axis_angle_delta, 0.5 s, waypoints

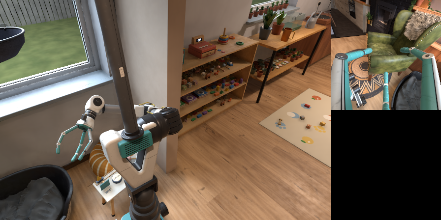R 259 220 950, -63 69 -36, 77 60 -21, 99, tips 0 -55 200, 49 28 200, -49 28 200. Base. Camera -498 201 1726, 65 -43 -63, -55 -84 0

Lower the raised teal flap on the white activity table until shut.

position: 4.4 -4.8 -11.6; rotation: 0.05 0.85 -0.53 26.9; gripper: 5.4; thumb: 0.0 2.4 0.0; index: -2.1 -1.1 0.0; middle: 2.1 -1.1 0.0
base: 0.0 0.0 0.0
